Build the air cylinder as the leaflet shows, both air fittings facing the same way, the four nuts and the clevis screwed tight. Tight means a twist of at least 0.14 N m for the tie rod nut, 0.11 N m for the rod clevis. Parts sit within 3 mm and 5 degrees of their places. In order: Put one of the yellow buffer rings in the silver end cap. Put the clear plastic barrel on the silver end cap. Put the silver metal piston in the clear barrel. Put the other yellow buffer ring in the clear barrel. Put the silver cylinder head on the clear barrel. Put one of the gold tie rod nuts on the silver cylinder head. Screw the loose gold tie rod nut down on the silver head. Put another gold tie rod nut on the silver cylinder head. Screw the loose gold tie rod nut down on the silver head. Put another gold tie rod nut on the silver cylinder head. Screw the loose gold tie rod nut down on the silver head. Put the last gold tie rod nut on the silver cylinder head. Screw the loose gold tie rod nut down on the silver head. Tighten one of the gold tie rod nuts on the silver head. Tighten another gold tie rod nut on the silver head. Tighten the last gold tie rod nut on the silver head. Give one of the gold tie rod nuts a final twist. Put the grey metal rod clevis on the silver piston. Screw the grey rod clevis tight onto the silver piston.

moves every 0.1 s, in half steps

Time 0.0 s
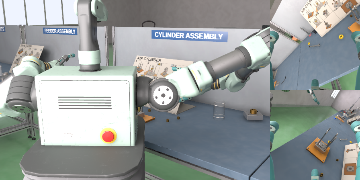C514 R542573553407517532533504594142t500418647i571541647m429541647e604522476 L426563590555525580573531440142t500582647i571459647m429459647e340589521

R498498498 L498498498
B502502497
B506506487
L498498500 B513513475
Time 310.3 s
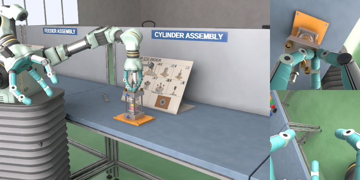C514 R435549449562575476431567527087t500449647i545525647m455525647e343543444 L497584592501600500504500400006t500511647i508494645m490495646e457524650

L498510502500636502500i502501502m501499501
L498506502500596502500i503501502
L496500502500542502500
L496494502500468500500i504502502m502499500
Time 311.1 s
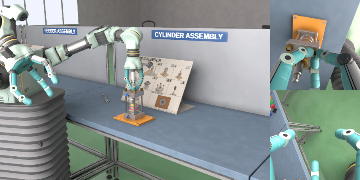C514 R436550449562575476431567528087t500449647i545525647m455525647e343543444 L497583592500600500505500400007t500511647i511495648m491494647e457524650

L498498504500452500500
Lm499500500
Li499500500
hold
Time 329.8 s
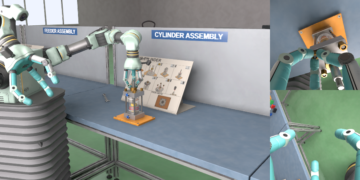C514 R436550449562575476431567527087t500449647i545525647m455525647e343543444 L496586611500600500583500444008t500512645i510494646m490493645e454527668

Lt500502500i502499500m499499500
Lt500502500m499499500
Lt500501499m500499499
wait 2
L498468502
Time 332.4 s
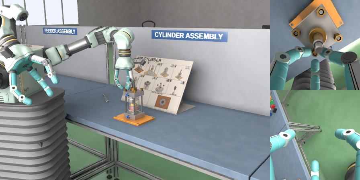C514 R436550449562575476431567528087t500449647i545525647m455525647e343543444 L487584601500600500564500423019t500517646i515492646m485492646e454525664

L498512502500556500500
L498510502500538500500
hold
hold
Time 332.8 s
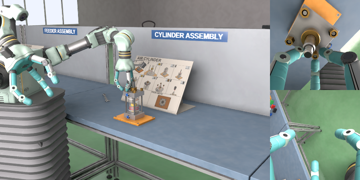C514 R436550449562575476431567528087t500449647i545525647m455525647e343543444 L487586601500600500538500407019t500517646i515492646m485492646e455525664

hold
hold
Lt500495500i496502500m504502500
hold
Lt500495500m504502500
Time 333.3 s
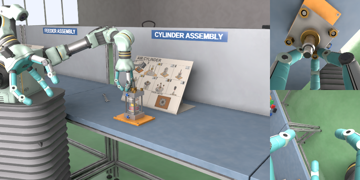C514 R436550449562575476431567528087t500449647i545525647m455525647e343543444 L487586601500600500537500407012t500513647i512493646m487493647e455525664

Lt500496500i496502500m504502500
Lt500492496i491505495m510506494
Lt500484491i481511487m520512486
Lt500479486i474515479m527516478
Lm526515479
hold
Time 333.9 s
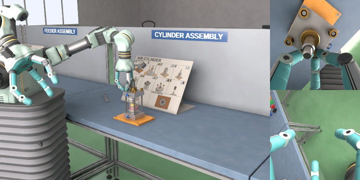C514 R436550449562575476431567528087t500449647i545525647m455525647e343543444 L487586601500600500537500407006t500511646i510494645m490494646e455525664

Lt500480487
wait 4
L498494504
hold
hold
hold
L498494502
Lt500478485i474516478m528515477
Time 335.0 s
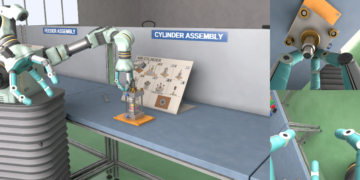C514 R436550449562575476431567528087t500449647i545525647m455525647e343543444 L487586601500600500537500407007t500511646i510494645m490495646e455525664

L498494502500516500500t500468475i464521463m538521461
L498496502500534500500t500467474i463522460m539522459
L498496504500534500500i462522459m539522457
Lt500467473i462523458m539523456
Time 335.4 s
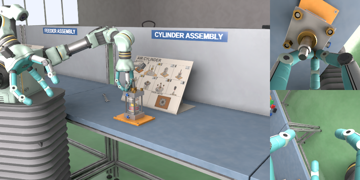C514 R436550449562575476431567527087t500449647i545525647m455525647e343543444 L487586601500600500523500403006t500510645i510494645m490494645e455525664

Lm540523456
hold
hold
L498496504500512498500
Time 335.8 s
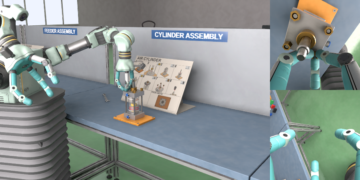C514 R436550449562575476431567528087t500449647i545525647m455525647e343543444 L487586601500600500521500402006t500510645i510495645m490494645e455525664

L498496504500520498500
L498496504500518500500
hold
hold
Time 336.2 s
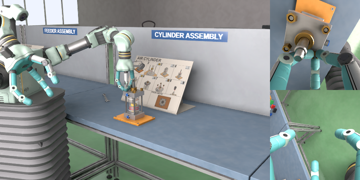C514 R436550449562575476431567528087t500449647i545525647m455525647e343543444 L487586601500600500511500401006t500510645i509494645m490495645e454525664

hold
L498496504500512500500
L498496504500522500500
L498496504500522500500
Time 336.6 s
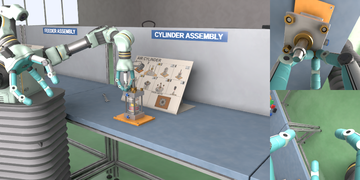C514 R436550449562575476431567528087t500449647i545525647m455525647e343543444 L487586601500600500504500400006t500510645i508493645m489496645e454525664

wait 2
Lt500466472i465526458m542520455
hold
Lt500473481i471522471m535517469
L496494502t500490495i489509493m514507492
L496492502t500501500i501500500m499500500
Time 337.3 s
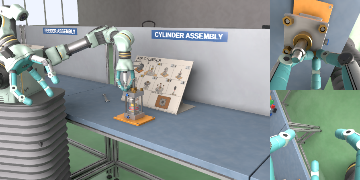C514 R436550449562575476431567527087t500449647i545525647m455525647e343543444 L487586601500600500501500400006t500511645i507492645m489496646e454524664

Lt500502500i501499500m498499500
Lt500502499i502498499m498499499
L498496502t500501499
hold
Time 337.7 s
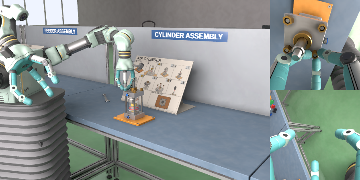C514 R436550449562575476431567527087t500449647i545525647m455525647e343543444 L487585601500600500500500400012t500514645i510490645m486495645e454524664

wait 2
Lt500501501i502500501m499498501
L498500502t500502501i503501502m499497501
Lt500503501i504501502
Li504501502m499498501
Li504501501
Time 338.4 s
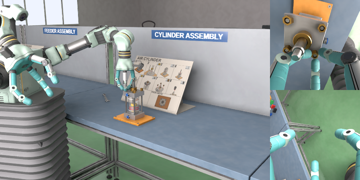C514 R436550449562575476431567527087t500449647i545525647m455525647e343543444 L487585601500600500501500400017t500517646i512490646m485492646e454524663

Li505501501
hold
Li506501501
L500484502
L500454502i507502502
L500424502498498500500
